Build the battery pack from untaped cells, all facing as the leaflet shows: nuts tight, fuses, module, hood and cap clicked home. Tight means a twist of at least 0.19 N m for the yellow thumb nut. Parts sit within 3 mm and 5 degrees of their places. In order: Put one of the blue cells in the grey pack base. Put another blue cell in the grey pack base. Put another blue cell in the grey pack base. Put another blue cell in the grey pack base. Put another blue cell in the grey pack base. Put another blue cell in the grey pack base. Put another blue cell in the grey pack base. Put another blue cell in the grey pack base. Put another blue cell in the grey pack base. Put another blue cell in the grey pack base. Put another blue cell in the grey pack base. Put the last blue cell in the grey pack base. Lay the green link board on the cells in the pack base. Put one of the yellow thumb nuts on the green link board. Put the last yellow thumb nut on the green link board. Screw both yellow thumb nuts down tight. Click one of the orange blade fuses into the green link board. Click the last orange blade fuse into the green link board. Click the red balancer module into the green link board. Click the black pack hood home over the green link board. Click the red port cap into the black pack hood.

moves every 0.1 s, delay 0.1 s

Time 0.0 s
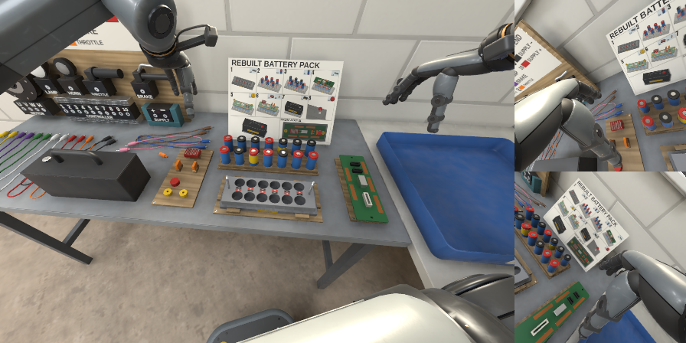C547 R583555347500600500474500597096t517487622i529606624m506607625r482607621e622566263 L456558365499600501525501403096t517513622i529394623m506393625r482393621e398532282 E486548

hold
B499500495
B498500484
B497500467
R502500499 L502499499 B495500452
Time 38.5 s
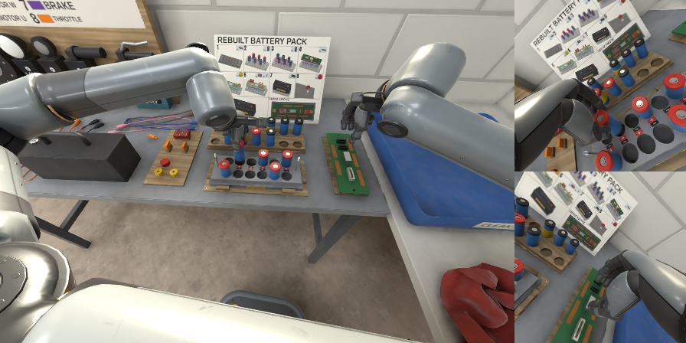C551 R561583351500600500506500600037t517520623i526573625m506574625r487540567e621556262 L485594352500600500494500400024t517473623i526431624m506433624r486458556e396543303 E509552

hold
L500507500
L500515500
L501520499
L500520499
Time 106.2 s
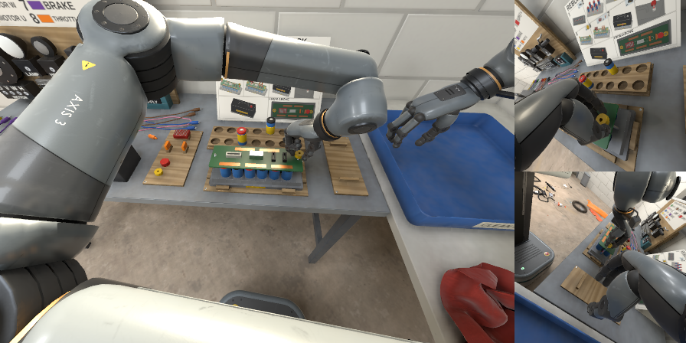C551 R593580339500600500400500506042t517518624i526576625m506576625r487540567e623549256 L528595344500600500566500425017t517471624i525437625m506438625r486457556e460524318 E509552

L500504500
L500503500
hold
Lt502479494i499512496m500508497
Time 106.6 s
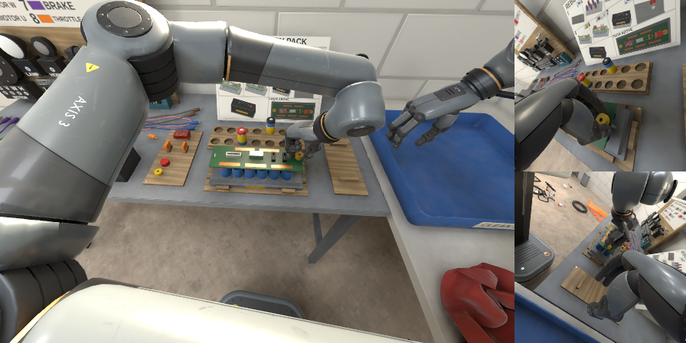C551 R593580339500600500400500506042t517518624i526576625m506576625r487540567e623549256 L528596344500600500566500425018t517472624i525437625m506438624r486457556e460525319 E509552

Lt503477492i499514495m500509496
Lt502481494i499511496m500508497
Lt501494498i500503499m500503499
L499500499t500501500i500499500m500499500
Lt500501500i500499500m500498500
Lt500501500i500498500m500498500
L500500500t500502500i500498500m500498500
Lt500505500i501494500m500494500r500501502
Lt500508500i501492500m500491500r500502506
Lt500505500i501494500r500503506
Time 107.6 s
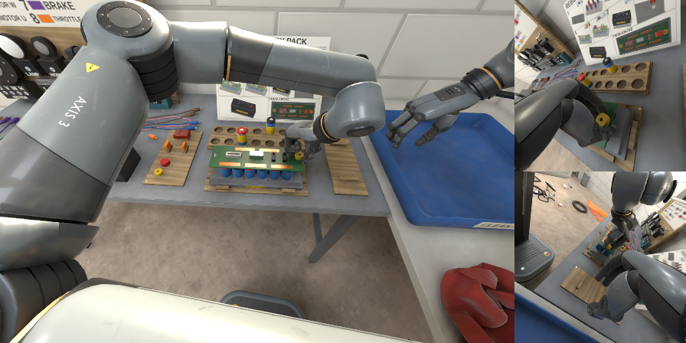C551 R593580339500600500400500506042t517518624i526576625m506576625r487540567e623549256 L528596344500600500566500425028t517476624i526431625m506432624r486458557e460525319 E509552

Lr500502506
Lr500501505
hold
L499497500
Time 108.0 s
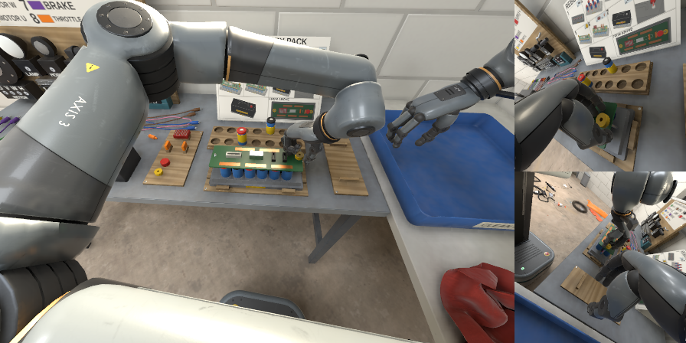C551 R593580339500600500400500506042t517518624i526576625m506576625r487540567e623549256 L528596344500600500566500425037t517480624i526427625m506427624r487460565e460525319 E509552

L497485500500499500500r500500501
L492474500500498500500
L474480500500492500500e481483497
L456491500500485500500e472483497
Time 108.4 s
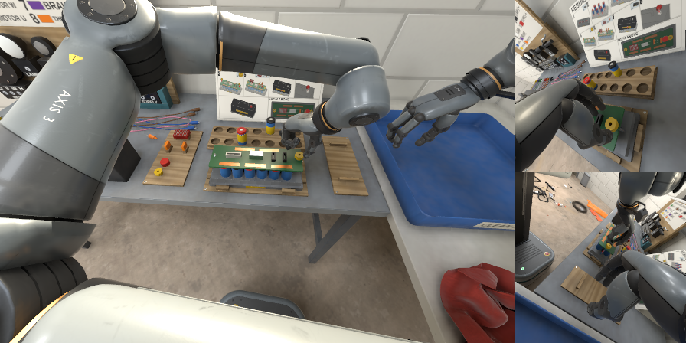C551 R593580339500600500400500506042t517518624i526576625m506576625r487540567e623549256 L525589344500600500569500427037t517480624i526427625m506427624r487460566e458522318 E509552

L448499501500482500500e468483495
L446501502499482501500e467485494
L446501501499482501500e465492494
L446501501500481501500
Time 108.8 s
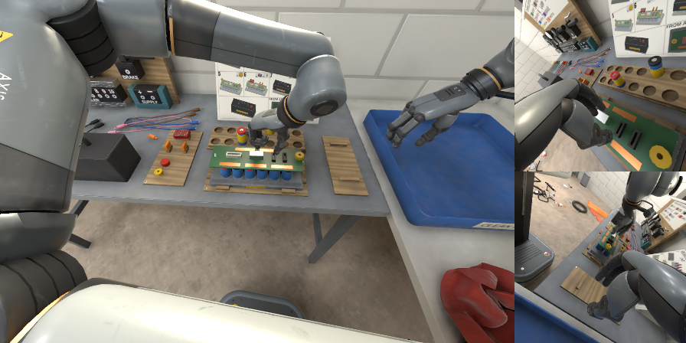C551 R593580339500600500400500506042t517518624i526576625m506576625r487540567e623549256 L503589344500600500585500448037t517480624i526427625m506427624r487460566e444515316 E509552

L446502501500482501500
L446503501499482501500
L445504500499481501500
L446505500500482500500
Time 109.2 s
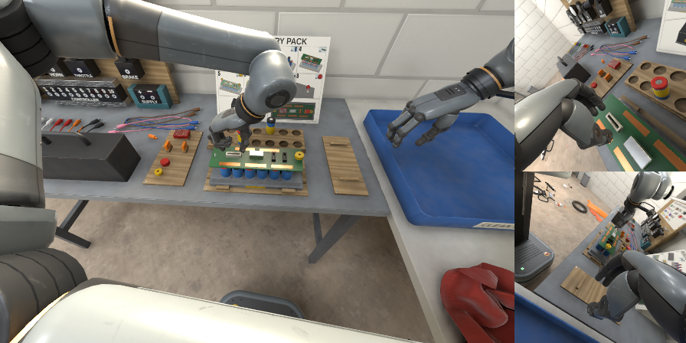C551 R593580339500600500400500506042t517518624i526576625m506576625r487540567e623549256 L476589345500600500597500477037t517480624i526427625m506427624r487460566e422515311 E509552

L447506501500482500500
L447507501499482501500e468504484
L448513500499482501500e472505484
L450518501500482501500e474508485
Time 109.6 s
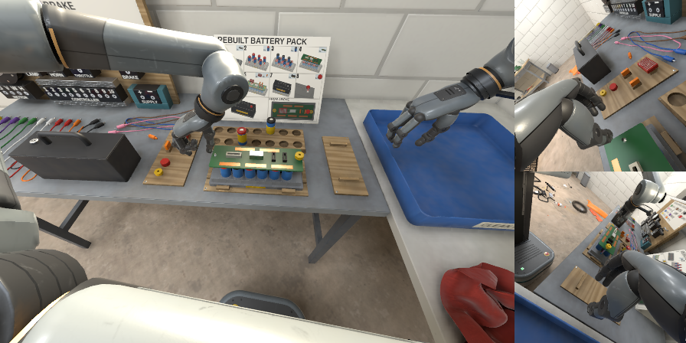C551 R593580339500600500400500506042t517518624i526576625m506576625r487540567e624549256 L455593345501600500600499501037t517480624i526427625m506427624r487460566e410517306 E509552

L450520501500482501500e477510486
L451521501500482501500
L451521501500482500500
L453521501500483500500
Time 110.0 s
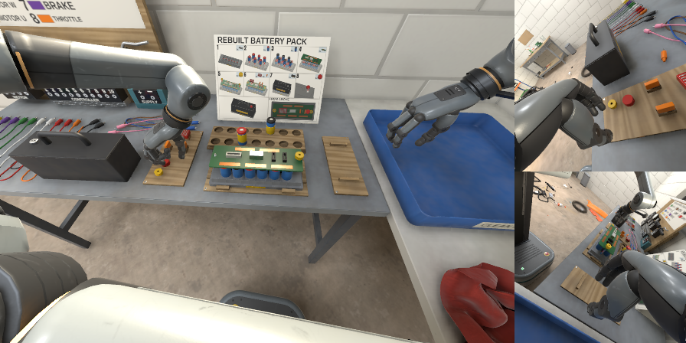C551 R593580339500600500400500506042t517518624i526576625m506576625r487540567e623549256 L433602345500600500596500528037t517480624i526427625m506427624r487460566e399520299 E509552

L464522500500487501500
L477520500500492501500
L490512500500496500500
hold
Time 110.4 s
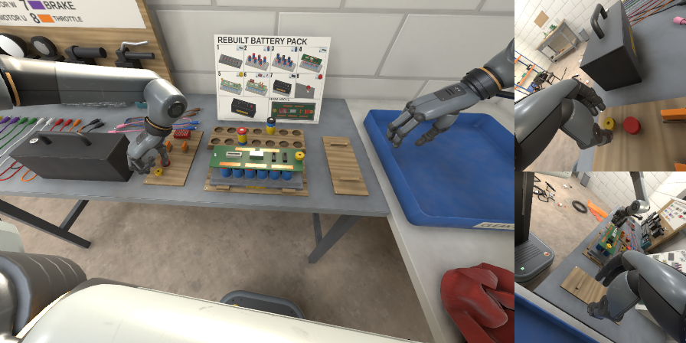C551 R593580339500600500400500506042t517518624i526576625m506576625r487540567e624549256 L419611345500600499589500545037t517480624i526427625m506427624r487460566e394525295 E509552

L500499500
L500499500
L500501500
L501506499
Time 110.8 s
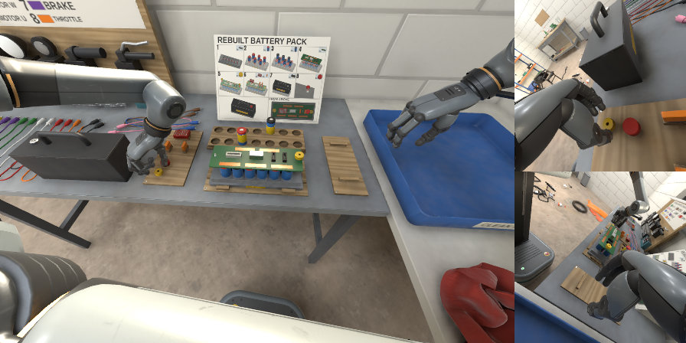C551 R593580339500600500400500506042t517518624i526576625m506576625r487540567e623549256 L419611345500600500589500545037t517480624i526427625m506427624r487460566e394525295 E509552

L501511499
L500513499
L500512499
L500507499
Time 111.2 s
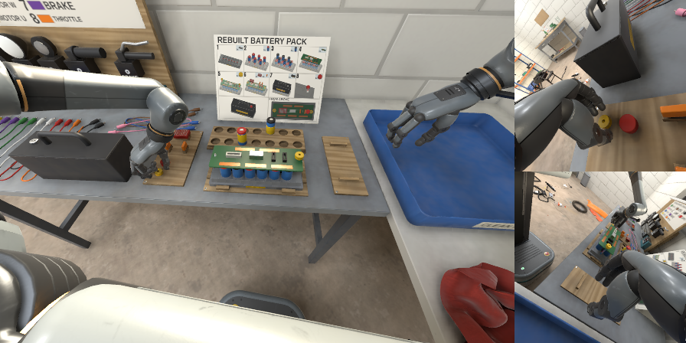C551 R593580339500600500400500506042t517518624i526576625m506576625r487540567e623549256 L419615345500600500589500545037t517480624i526427625m506427624r487460566e394527296 E509552

hold
hold
Lt500497500i500503500m500503500
Lt500495500i500505500m500505500
Lt500495500i500505500m500505500
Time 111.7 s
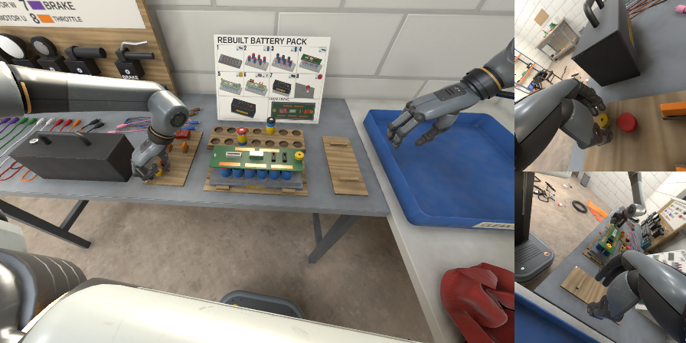C551 R593580339500600500400500506042t517518624i526576625m506576625r487540567e623549256 L419617345500600500589500545033t517478624i526428625m506429624r487460566e394527297 E509552

Lt500495500i500505500m500505500
Lt500496500i500505500m500505500
Lt500496500i500505500m500505500
Lt500496500i499505500m500505500
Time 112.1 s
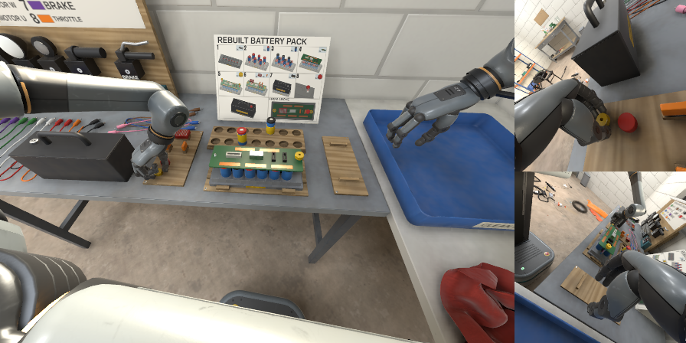C551 R593580339500600500400500506042t517518624i526576625m506576625r487540567e623549256 L419617345500600500589500545021t517473624i525435625m506436625r487460566e394527297 E509552

Lt500501500i500500499m500505500
Lt500495499i500503499m500502499
Lt502484496i499508498m500505498r500499498
Lt502479493i499510497m500507496r500500497
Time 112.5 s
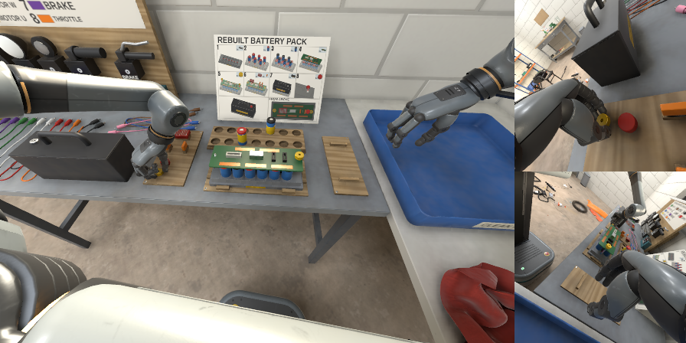C551 R593580339500600500400500506042t517518624i526576625m506576625r487540567e623549256 L419617345500600500589500545019t517473624i525436624m506438625r487460566e394527297 E509552

Lt502481494r500500497
R498500500500498500500 L500498500t502481494i499511497m500509496r500500497
R488501501500487500500 L500489500t502482495r500500497
R477502502500476500500 L502479501500498500500r500500497
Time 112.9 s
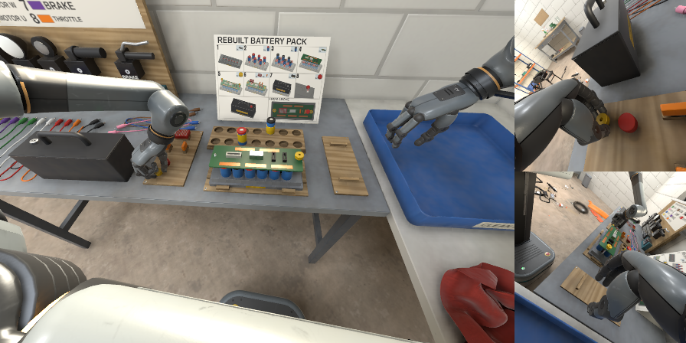C551 R590581340500600500400500497042t517518624i526576625m506576625r487540567e622550259 L419614345500600500590500545017t516470623i525436625m506438624r487460562e394527296 E509552

R470503502500470500500 L508476501500490500500
R469504502500468500500e483505533 L516478502500481500500t503481494m500508497r500499497e509494507
R469504502500467500500e482495532 L522482501500475501500t503480494m500509497
R469503502500467500500e482487529 L526485501500471501500t503477492i499512496m500510496r500499498
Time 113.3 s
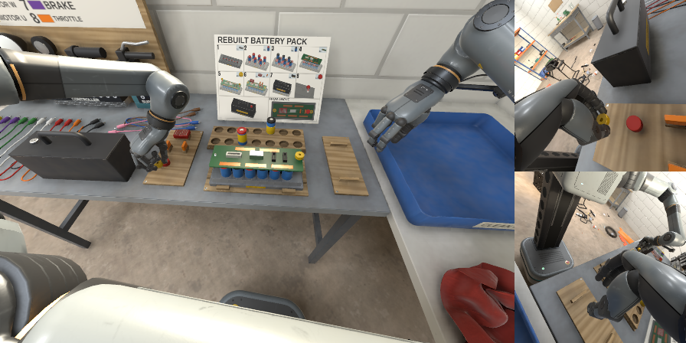C551 R579582340500600500410500457042t517518624i526576625m506576625r487540567e618552269 L424606345500600500579500562017t516471624i525437625m506438624r487459559e396525297 E509552

R469503502500468500500e481482529 L527487501500470500500t504475491i499514495m500511495r500499499
R468503502500468499500e478479528 L526488501499470500500t504474490m500512494r500499499
R468503502500468499500e476480526 L526488502499469500500r500499499
R469503502500468500500e474481525 L527487502500469500500m500512495
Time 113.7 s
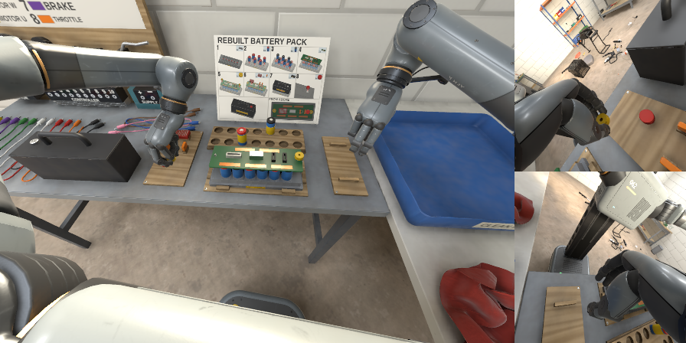C551 R565584341500600500442500419042t517518624i526576625m506576625r487540567e609546281 L436600346499600500543501590016t516470623i525437625m506439624r487458557e401526303 E509552

R469503502500468500500e472480523 L527487501500470499500
R469502501500468500500e471478520 L526487501500470499500
R468503501500467500500e468475518 L526488500500469500500
R469503502500468500500e467475515 L526488501500470500500
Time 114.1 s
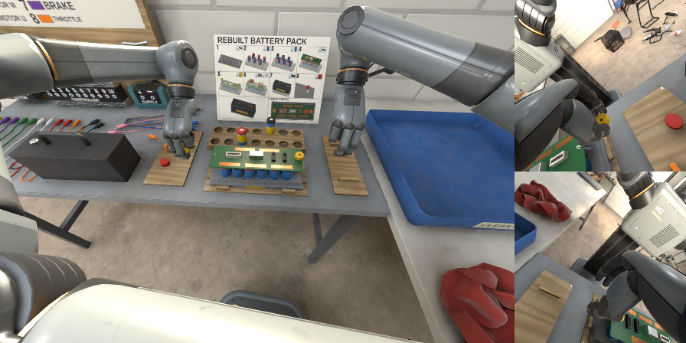C551 R551585342500600500488500401042t517518624i526576625m506576625r487540567e596536292 L448594346500600500497500600016t516470623i525437625m506438624r486457557e403526305 E509552

R469503502500468500500e466479514 L527489501500470500500
R469503502500468501500e467484512 L528492501501469500500
R469504501500468501500e468485509 L529495501501469499500
R470504501501469500500e468484507 L527498501500472499500
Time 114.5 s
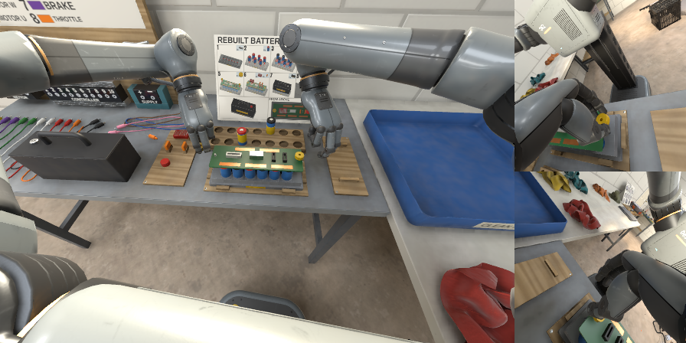C551 R536587343500600499543499410042t517518624i526576625m506576625r487540567e578526299 L462590347499600500448500585016t516470623i525437625m506438624r486457557e402525304 E509552

R475508501501475500500e473488505 L518508500500481499500
R484511501500483500500e483496503 L507516500501492499500
R492509501500491500500 L502513500
hold
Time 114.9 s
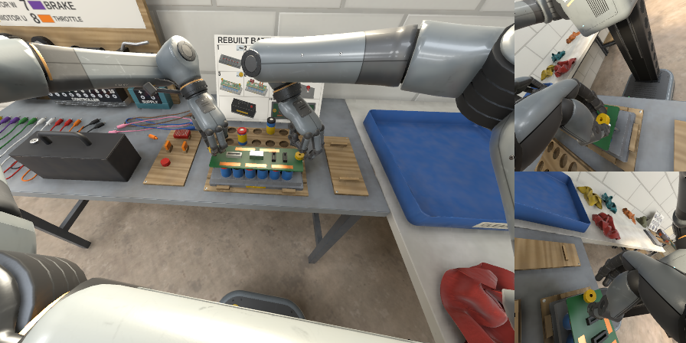C551 R529590343500600500566499425042t517518624i526576625m506576625r487540567e570523301 L467594347500600500433500575016t516470623i525437625m506438624r486457557e402526303 E509552

hold
hold
hold
hold
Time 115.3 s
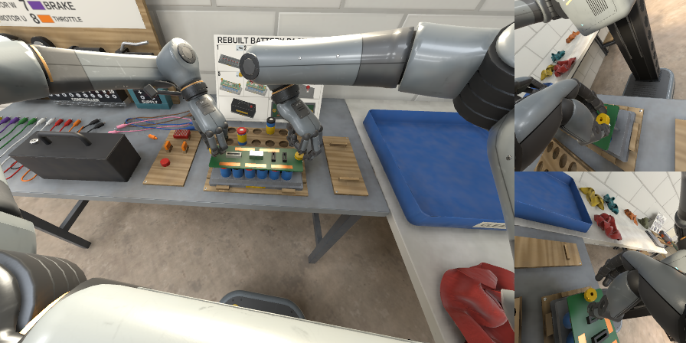C551 R528591343500600500566500425042t517518624i526576625m506576625r487540567e569523301 L467594347500600500434500575016t516470623i525437625m506438624r486457557e401527303 E509552

R501505501t500505500i499494500m500494500 L499500501
R501509502 L498501501
R501512502t500501500i500498500m500498500 L500502500
R500512501t501507499i500496499m500497499r500500499 L501503500
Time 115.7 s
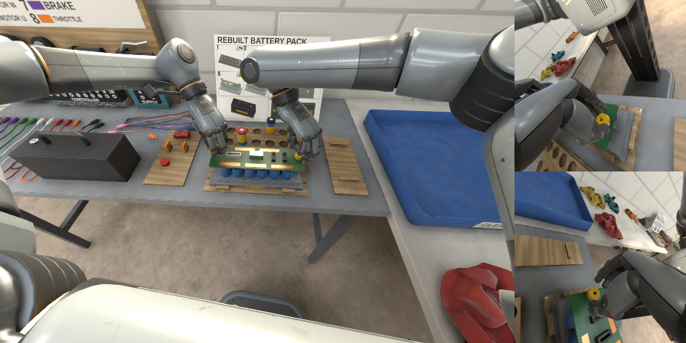C551 R529594344500600500566500425033t517521624i526571625m506571625r487540567e569525301 L467594348500600500434500575016t516470623i525437625m506438624r486457557e401527303 E509552

R500508500t500502500i500499500m500499500r500501500 L502503499
Rt500504499i500496499m500496499 L503503499
Rt500499500i500501500m500501500r500500501 L502504499
Ri500501500m500501500 L500504500
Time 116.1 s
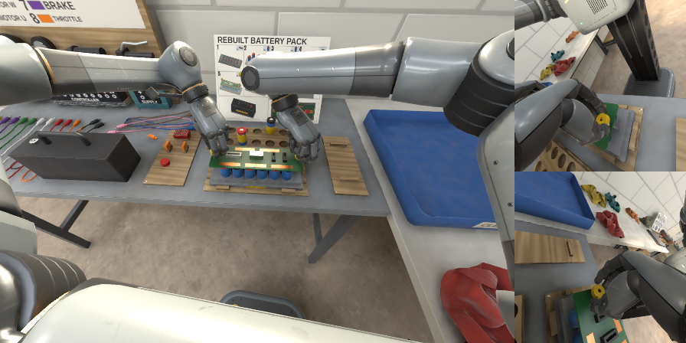C551 R529596344500600500566500425027t517525623i525568624m506569624r487541567e569526302 L468596348500600500434500575016t516470623i525437625m506438624r486457557e401527304 E509552

hold
hold
hold
Rt500504500i500495500m500495500 Lt505476492i499513496m500511495
R501500500 Lt504478493m500510495
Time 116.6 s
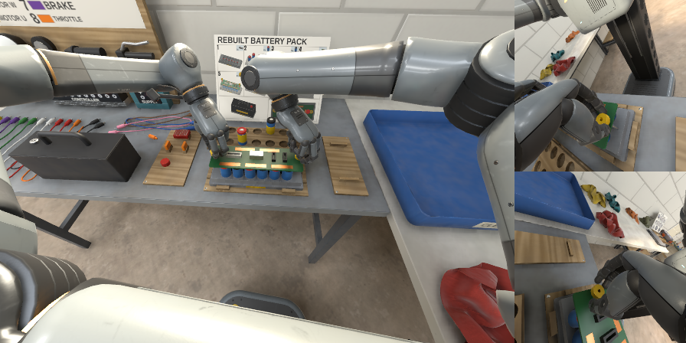C551 R529596344500600500566500425029t517524623i526570625m506570625r487540567e569526302 L467596348500600500434500575016t516470623i525437625m506439624r486457557e402528304 E509552

Ri500495500m500495500 L500501500500501500500t504479493i499512496m500509496
R501500500500501500500t500503500i500499500m500499500
R500500500500503500500i500501500m500501500 L500501500500503500500t503480494i499511497m500508497
R500500500500508500500t500500501 L500501500500508500500
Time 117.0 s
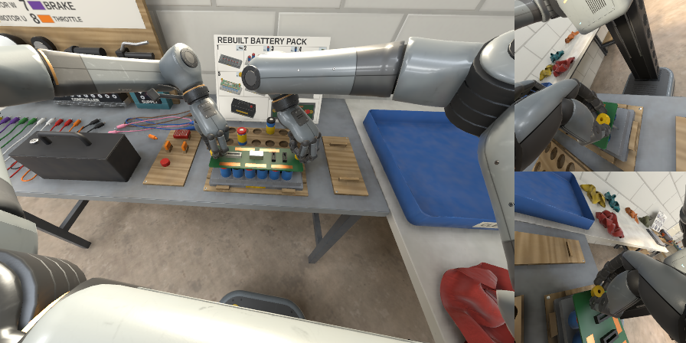C551 R529596344500600500565500424021t517528623i525566625m506566625r487540567e569526302 L467597348500600500436500576016t517471623i525437625m506439624r486457557e402528305 E509552

R500500500500525500500t500504499i500495499m500495499r500500499e501501500 L500501500500524500500t503481494
R501500500500542500500t501511497i499492498m500492498r500500497 L500501500500542500500t502481494
R501501501500550500500t501515495i499490497m500491497e512502497 L500502500500551501500
R500501501500551501500t502515495r500500497 L500502500500552500500
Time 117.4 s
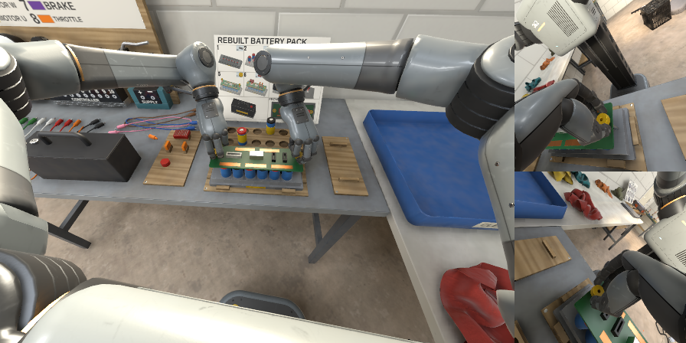C551 R529596344500600500525500403018t516530623i525565624m506564625r487540565e570527302 L467597348501600500474500597016t518470623i525436625m506439624r486457557e408529309 E509552

R500500500500552500500m500492497r500500497e525496491 L500501500500552500500
R499500501500552500500i499491498r500500497 L500502501501552500500
R499500501501551500500r500500497e542505482 L500502501501553500500e519487504
R499500501501552501500r500500497 L500502501501553500500e517480500
